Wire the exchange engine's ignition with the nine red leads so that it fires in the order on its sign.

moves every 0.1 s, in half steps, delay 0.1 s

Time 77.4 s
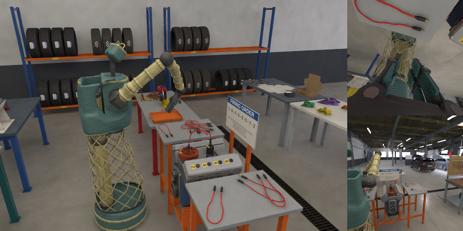C522 R482712829445582485526499403028e482580760

R499500501501500501500
hold
hold
hold
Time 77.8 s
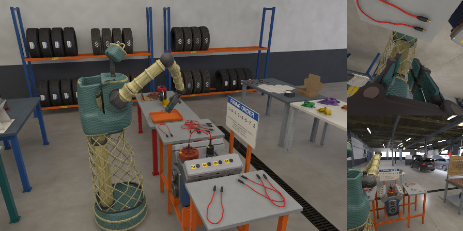C522 R482712829445582486526500403028e483581759

R496504499499496499500
R486512491496486501500e505506514
R473522481491472506500e512518527
R464530471486456508500e518528541
R455538463481444510500e520536555
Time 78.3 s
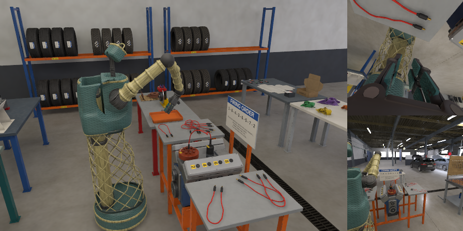C522 R479715827445581477536498407028e484582762

R454540458479434512500e523544564
R460540456476426515500e523552572
R467536460476420515500e521558577
R475532468476418515500e519560579
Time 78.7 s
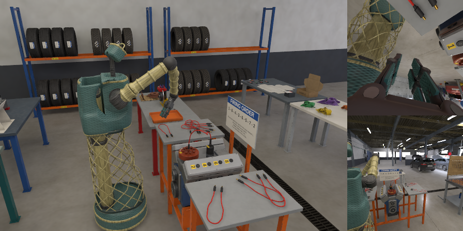C522 R470723818458570443575491434028e488591775

R483528480476420515500e514564581
R489524491476424512500e512564575
R493520504477432511500e507560568
R496516513481440510500e505554559
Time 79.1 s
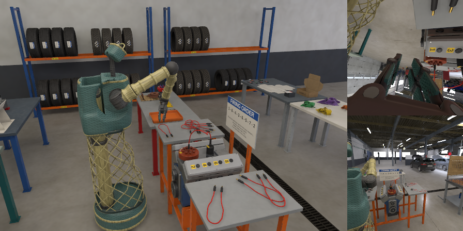C522 R466729813493555416599493488028e492605791

R496512515487452507500e502544545
R494508514490464504500e502532534
R497504511494478503500e500520523
R500502506497490500500e500506508
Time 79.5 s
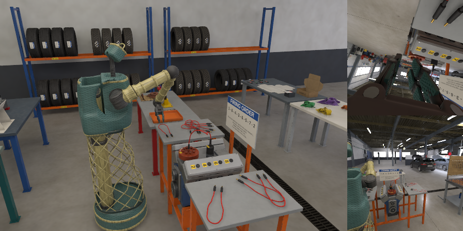C522 R465732816522545414597500525028e493614801

hold
hold
hold
R501506501e494496511
